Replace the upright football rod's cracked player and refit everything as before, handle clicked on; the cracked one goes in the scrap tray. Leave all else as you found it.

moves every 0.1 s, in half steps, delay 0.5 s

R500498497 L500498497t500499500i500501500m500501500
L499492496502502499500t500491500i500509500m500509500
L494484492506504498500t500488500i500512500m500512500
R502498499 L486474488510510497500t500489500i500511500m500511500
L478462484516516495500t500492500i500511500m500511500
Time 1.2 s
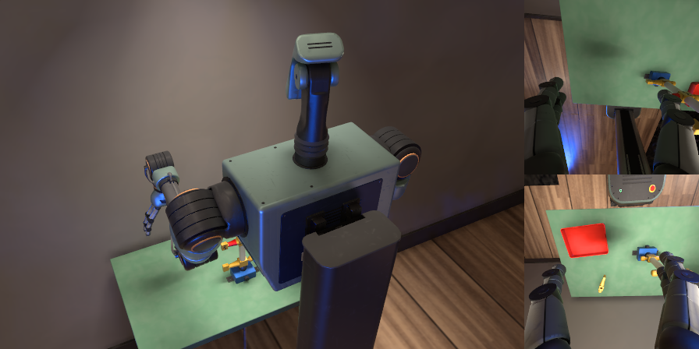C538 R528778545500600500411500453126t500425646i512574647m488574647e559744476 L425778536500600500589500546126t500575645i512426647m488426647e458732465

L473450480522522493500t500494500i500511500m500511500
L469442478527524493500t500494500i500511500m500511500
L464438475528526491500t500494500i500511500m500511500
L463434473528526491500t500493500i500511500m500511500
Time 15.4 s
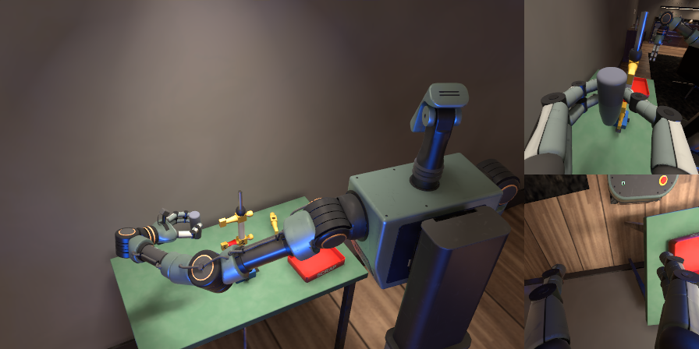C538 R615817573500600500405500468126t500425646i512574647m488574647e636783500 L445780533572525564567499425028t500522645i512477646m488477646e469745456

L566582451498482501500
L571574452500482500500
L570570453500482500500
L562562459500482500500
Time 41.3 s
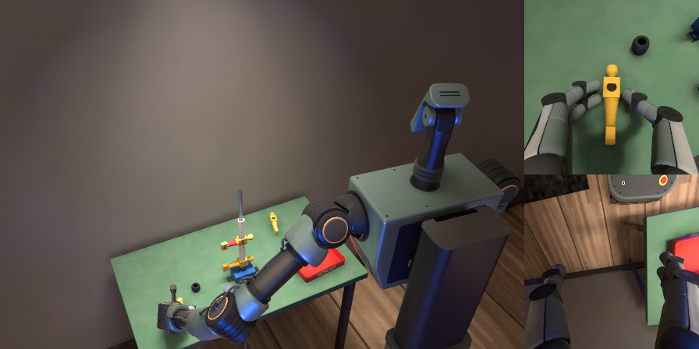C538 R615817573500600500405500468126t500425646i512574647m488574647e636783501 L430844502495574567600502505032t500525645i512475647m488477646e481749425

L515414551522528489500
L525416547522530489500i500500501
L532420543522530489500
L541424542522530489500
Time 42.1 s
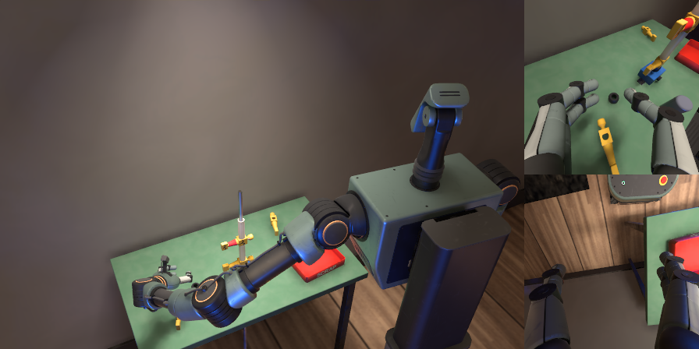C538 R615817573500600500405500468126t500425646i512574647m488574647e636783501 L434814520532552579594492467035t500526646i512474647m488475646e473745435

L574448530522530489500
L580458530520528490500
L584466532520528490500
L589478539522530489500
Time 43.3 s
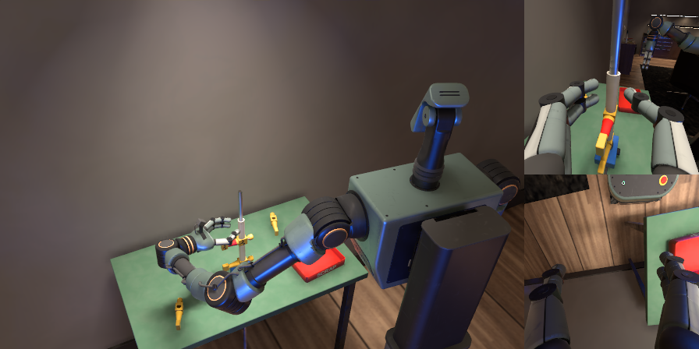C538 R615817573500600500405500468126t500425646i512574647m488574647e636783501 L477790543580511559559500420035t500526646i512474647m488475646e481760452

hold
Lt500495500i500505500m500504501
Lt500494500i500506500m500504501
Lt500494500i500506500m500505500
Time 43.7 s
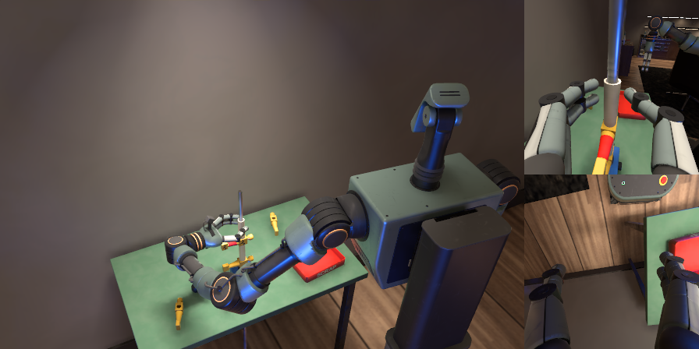C538 R615817573500600500405500468126t500425646i512574647m488574647e636783500 L481790546580510559559500419035t500526646i512474647m488475646e482761452

Lt500494500i500506500m500506500
Lt500494500i500506500m500506500
Lt500494500i500506500m500506500
Lt500500499i500501499m500503499
Lt500493497i500506498m500505498
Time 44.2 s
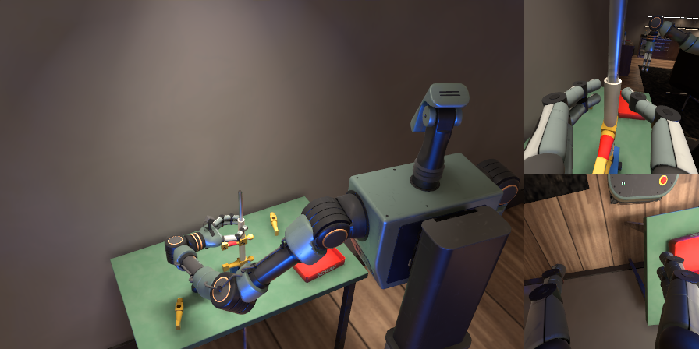C538 R615817573500600500405500468126t500425646i512574647m488574647e636783500 L481790546580510559559500419026t500522646i512478647m488478647e482761452

Lt500487494i500510496m500509496
Lt500482493i500513495m500512495
hold
Lm500511496
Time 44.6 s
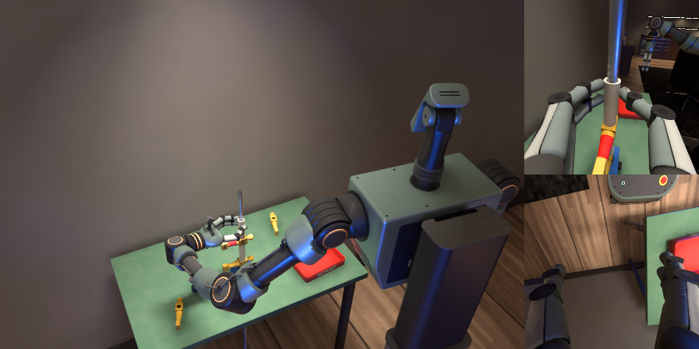C538 R615817573500600500405500468126t500425646i512574647m488574647e636783500 L481790546580510559559500419019t500518647i512482648m488482648e482761452

L503498498t500484494
hold
hold
hold
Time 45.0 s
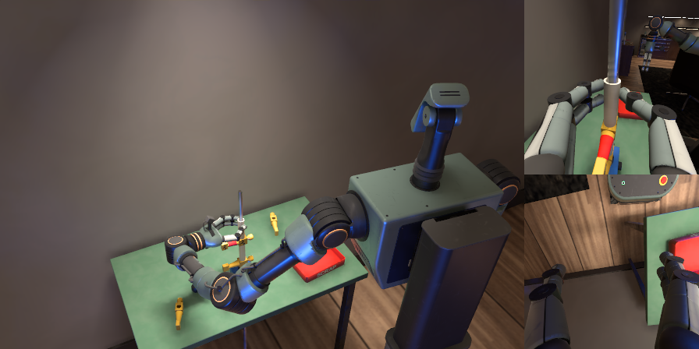C538 R615817573500600500405500468126t500425646i512574647m488574647e636783501 L481790546580510559559500419016t500517645i512483647m488483647e482761452

L503484500500502500500
L503468500500504500500
L502440499500508500500
L502416499500510500500
L503398500500514500500
L503392500500514500500
L501386502500516500500
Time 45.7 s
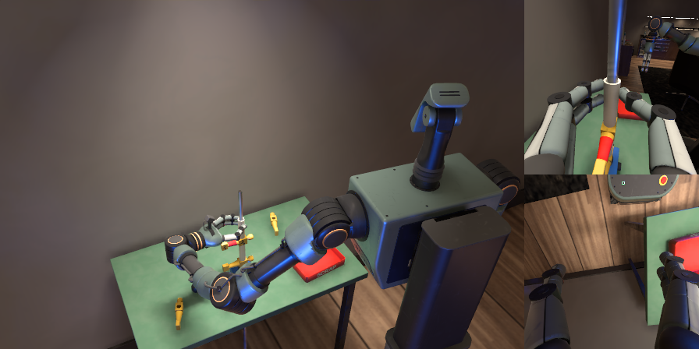C538 R615817573500600500405500468126t500425646i512574647m488574647e636783500 L481788546581510558558500419016t500517646i512483647m488483647e481760452

L500390500500516500500
L501386502502514499500
L503388500502514499500
L502398499502514499500
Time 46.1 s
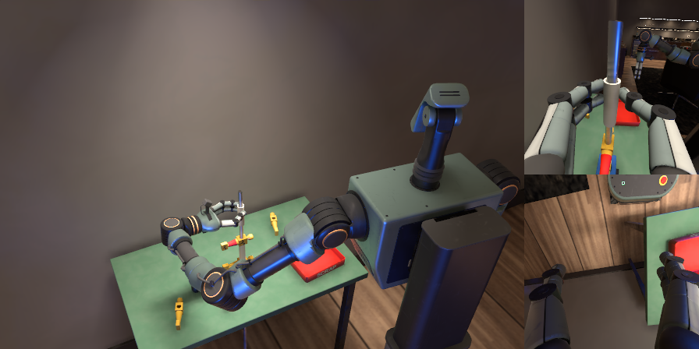C538 R615817573500600500405500468126t500425646i512574647m488574647e636783500 L481768546586511550551500414016t500517646i512483647m488483647e475753451

L506416501500512500500
L525446504500502500500
L550474507500494500500
L580498508502488499500
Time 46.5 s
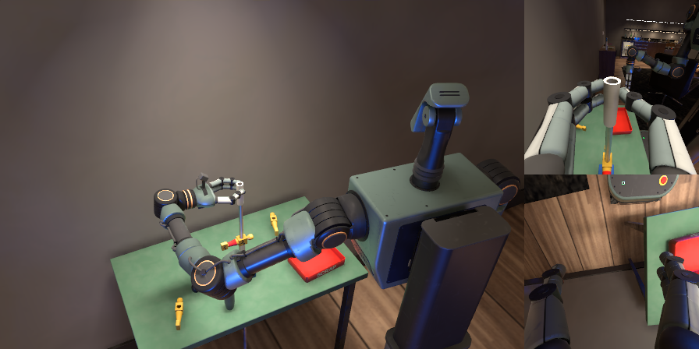C538 R615817573500600500405500468126t500425646i512574647m488574647e636783500 L481746546591511541541500409016t500517646i512483647m488483647e470746455

L600510508502488499500
L611522505500486500500
L611532502500484500500
L604548495500482500500
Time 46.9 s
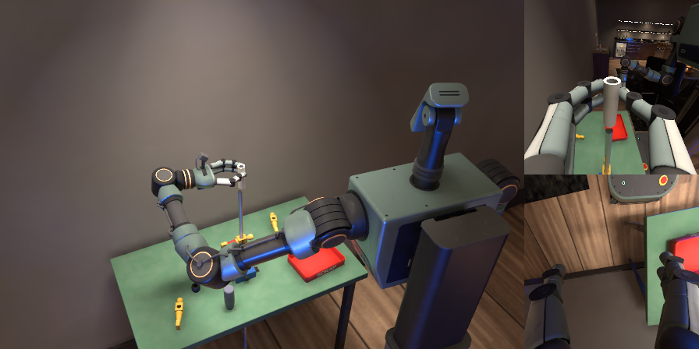C538 R615817573500600500405500468126t500425646i512574647m488574647e636783500 L483734547592511538538500407016t500517646i512483647m488483647e468743458

L598562487500482500500
L581576475501480502500
L562586466501480502500
L540596460500480500500
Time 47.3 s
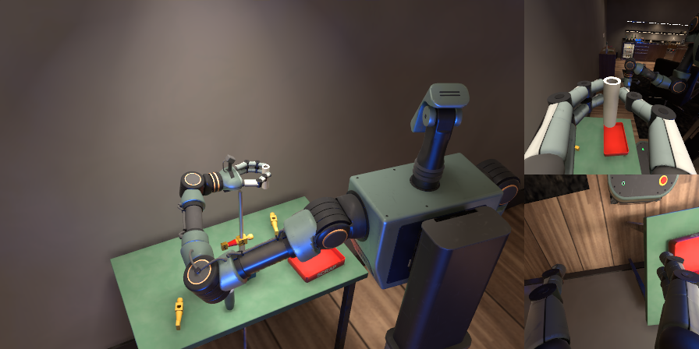C538 R615817573500600500405500468126t500425646i512574647m488574647e636783500 L506738549588510547547500412016t500517646i512483647m488483647e468739443

L522602456500480500500
L504604452498480501500
L491604452500480503500
L481600454500482503500
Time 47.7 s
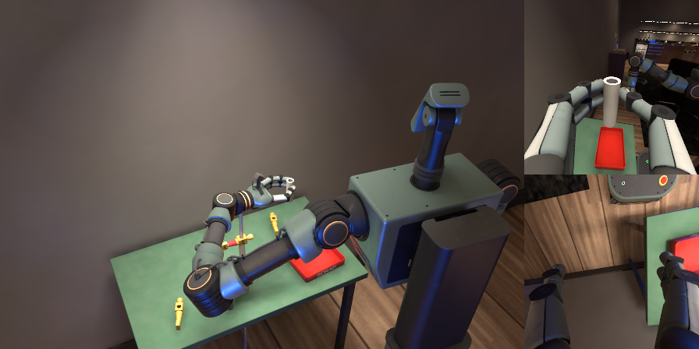C538 R615817573500600500405500468126t500425646i512574647m488574647e636783501 L523754545580510559559500419016t500517646i512483647m488483647e470737432

L476600458498484501500
L470600460498484501500
L470600463500484500500
L468602467500484500500
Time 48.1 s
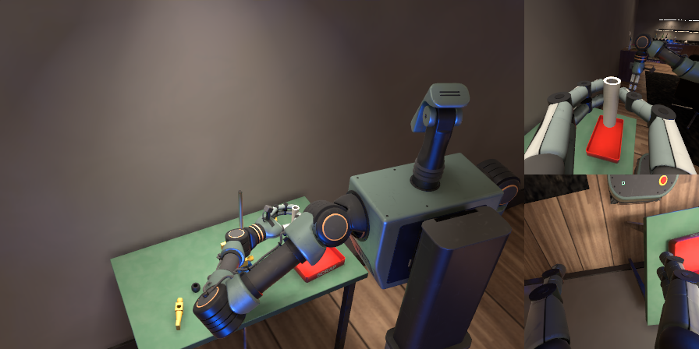C538 R615817573500600500405500468126t500425646i512574647m488574647e636783501 L525773537572510569569500428016t500517646i512483647m488483647e476741424

L469604471498482501500
L471604477498482501500
L476606481498482501500
L484600489501484502500
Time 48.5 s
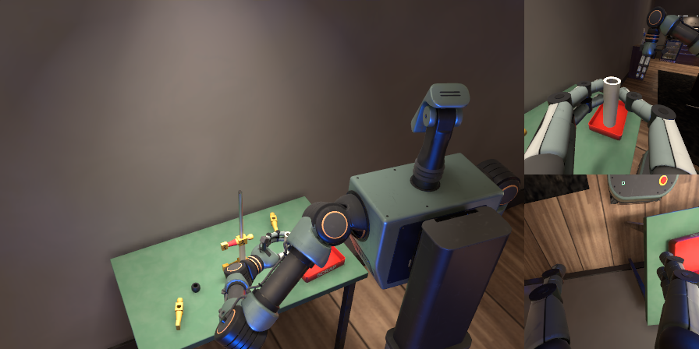C538 R615817573500600500405500468126t500425646i512574647m488574647e636783501 L518797528561510578579500438016t500517646i512483647m488483647e492752414

L492594496500486503500
L500566500498490501500
L502542499
L502518499
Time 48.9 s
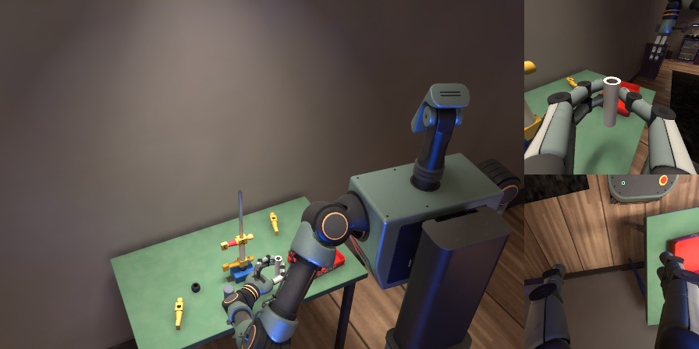C538 R615817573500600500405500468126t500425646i512574647m488574647e636783501 L511819523551510585586500449016t500517646i512483647m488483647e506764416

L500504500498498501500
hold
hold
L502504499
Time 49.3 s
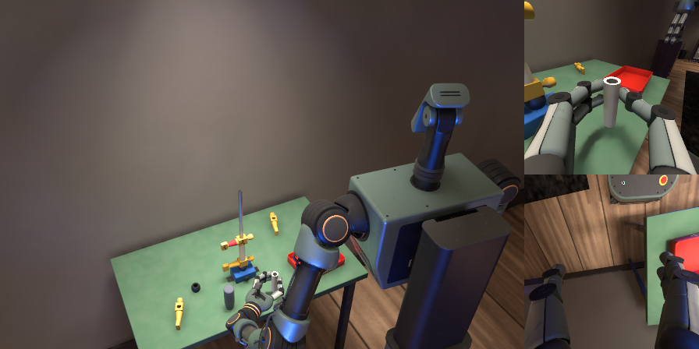C538 R615817573500600500405500468126t500425646i512574647m488574647e636783501 L510833523545510589589500455016t500517646i512483647m488483647e513771422

L502512499
L502516499
L502516499
L500512500
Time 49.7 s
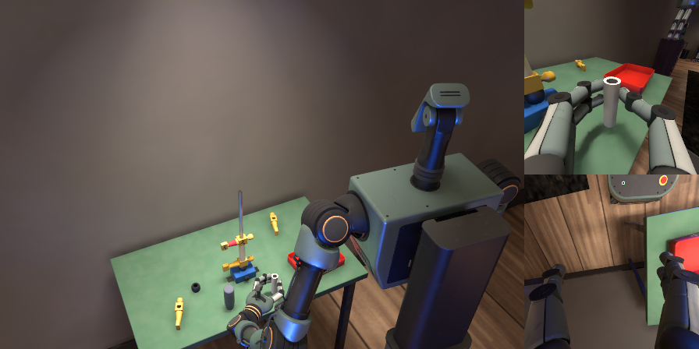C538 R615817573500600500405500468126t500425646i512574647m488574647e636783501 L510835523544511589590500456016t500517646i512483647m488483647e514772423

L500510500
hold
hold
hold
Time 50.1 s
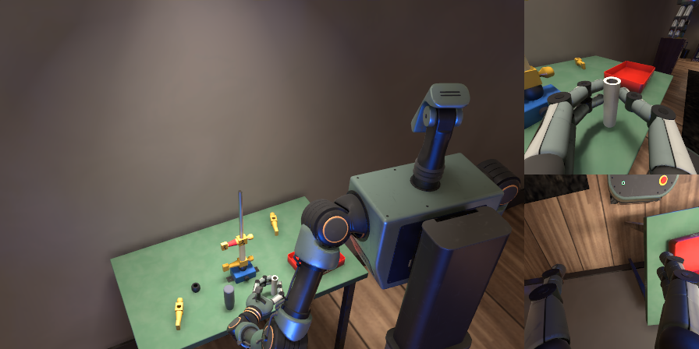C538 R615817573500600500405500468126t500425646i512574647m488574647e636783501 L510838523544511589590500456016t500517646i512483647m488483647e514773425

Lt500492497i500506498m500506498
Lt500499500i500501500m500501500
Lt500502500i500499500m500499500
L500498497t500503500i500498500m500497500
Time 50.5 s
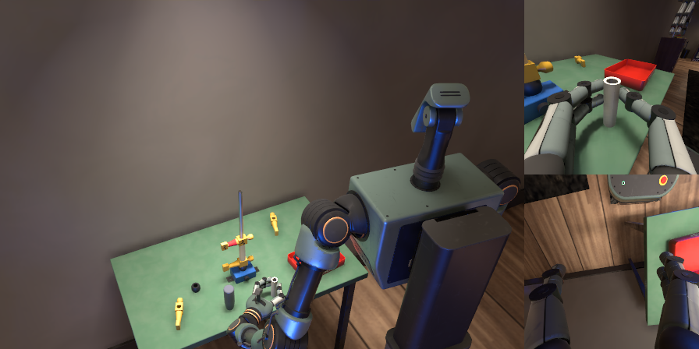C538 R615817573500600500405500468126t500425646i512574647m488574647e636783501 L510840523544511589590500456016t500517646i512483647m488483647e515774427

L497492490t500503500i500496500m500496500
L492484479t500508500i500492500m500493500
L485468466498506504500
L478452457495512506500
L474436462492520509500
L473428477490526513500
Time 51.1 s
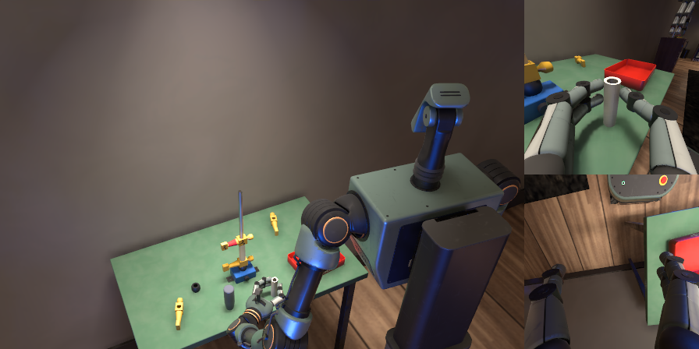C538 R615817573500600500405500468126t500425646i512574647m488574647e636783501 L510839522544511589590500456023t500520646i512481647m488480647e515774427

L469424495486530515500
L464426509486530515500
L455426521488530517500
L447426529486528518500
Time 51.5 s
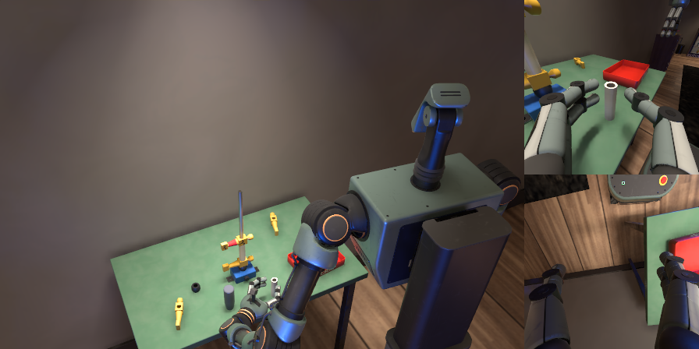C538 R615817573500600500405500468126t500425646i512574647m488574647e636783501 L505831515550516585586502449036t500527646i512474647m488475647e506765418

L437426539485526521500
L435432546485526521500
L436438555485524521500
L435446560482520523500
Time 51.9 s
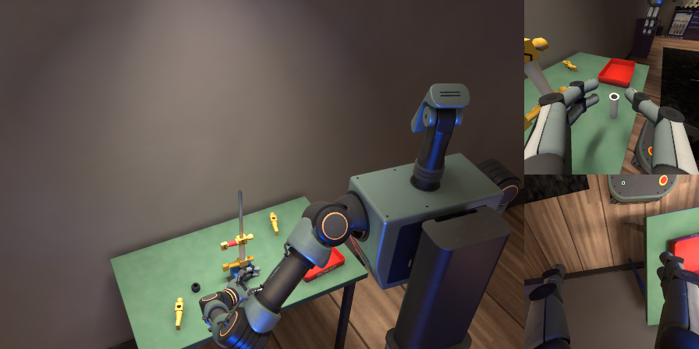C538 R615817573500600500405500468126t500425646i512574647m488574647e636783501 L498816516564531570573505431036t500527646i512474647m488475647e485748418

L443460564481516524500
L454474566481514524500
L474494566481512524500
L497514560481508524500
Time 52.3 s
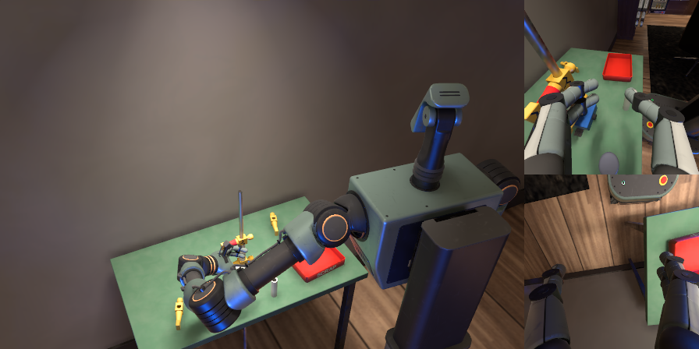C538 R615817573500600500405500468126t500425646i512574647m488574647e636783501 L484802525570548553557506418036t500527646i512474647m488475647e472739429

L522530546484506519500
L534538529491506512500
L534536515496504505500
L526528508
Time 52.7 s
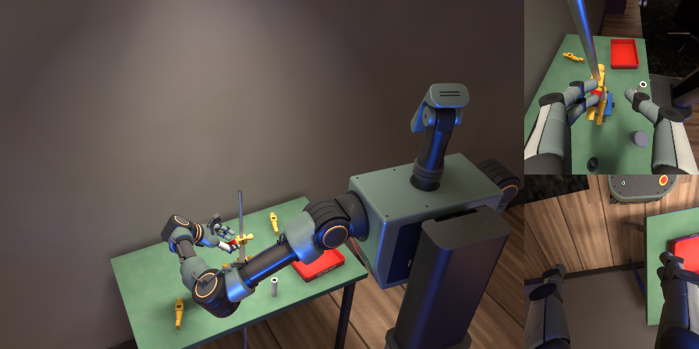C538 R615817573500600500405500468126t500425646i512574647m488574647e636783501 L474797538566565537547503412036t500527646i512474647m488474647e474751447

L514514505
L507504502
hold
hold
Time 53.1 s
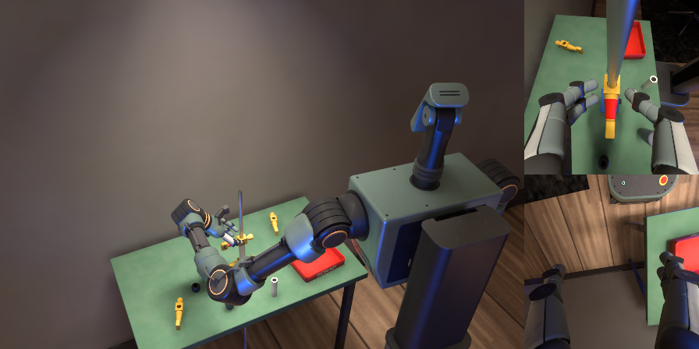C538 R615817573500600500405500468126t500425646i512574647m488574647e636783500 L479805545561574529543500410036t500527646i512474647m488474647e481761458

Lt500496500i500504500m500503500
L503498498501498502500t500494500i500506500m500506500
Lt500494500i500506500
L502498499500500500500t500494500i500506500m500506500
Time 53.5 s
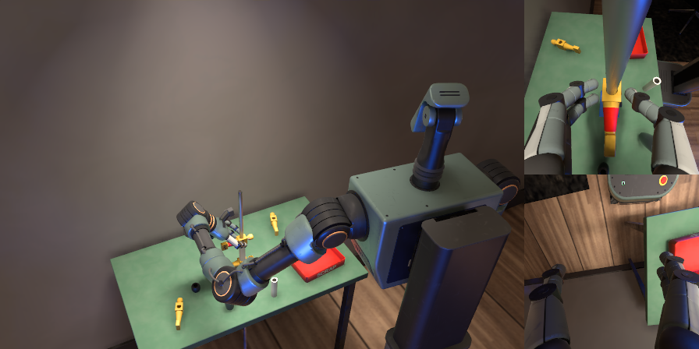C538 R615817573500600500405500468126t500425646i512574647m488574647e636783500 L481807546561574529543500410036t500527646i512474647m488474647e483762459

Lt500494500i500506500m500506500
Lt500498499i500507499m500506499
Lt500491496i500507497m500507497
Lt500475488i500518492m500518492
L503494498t500462478i500528486m500527487
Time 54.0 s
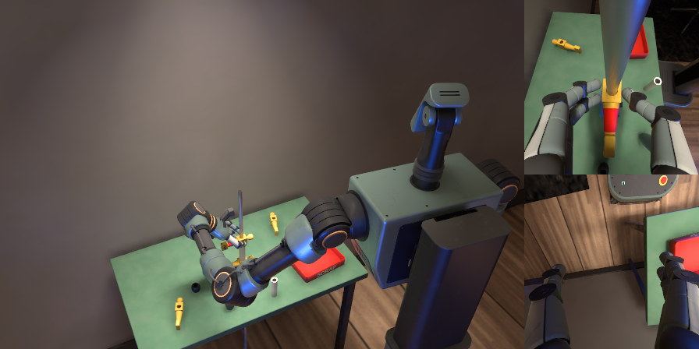C538 R615817573500600500405500468126t500425646i512574647m488574647e636783500 L481807546560574530544500410025t500521646i512479647m488480647e483762458

L503484498t500460475i500531484m500529485
L502468499m500530485
L502442499t500462476
L502418499
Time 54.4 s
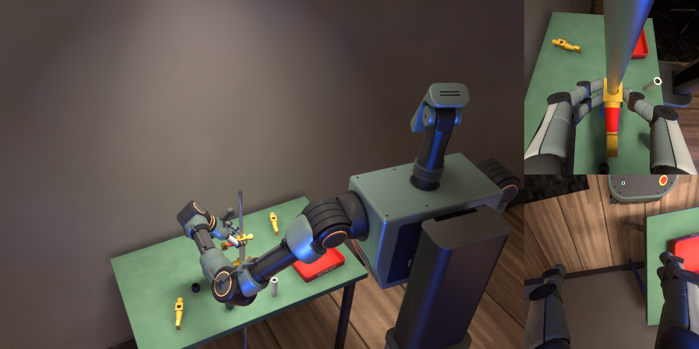C538 R615817573500600500405500468126t500425646i512574647m488574647e636783500 L480807546561574530544500410020t500520646i512482647m488483647e483762459

L503402498
L503392498
L502386499
L502388499
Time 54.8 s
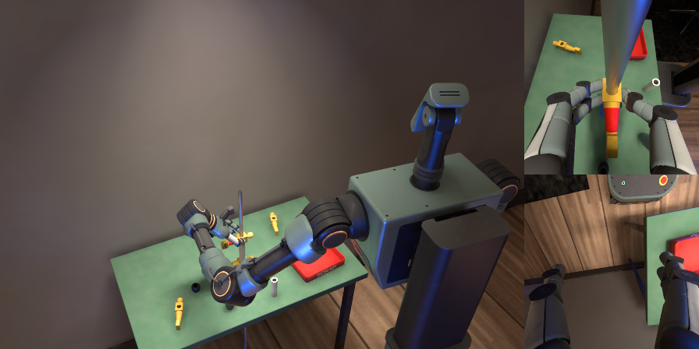C538 R615817573500600500405500468126t500425646i512574647m488574647e636783500 L481803546561574529544500410017t500517645i512482647m488483646e480760457

L502386499
L503390498
L502390499
L503394498
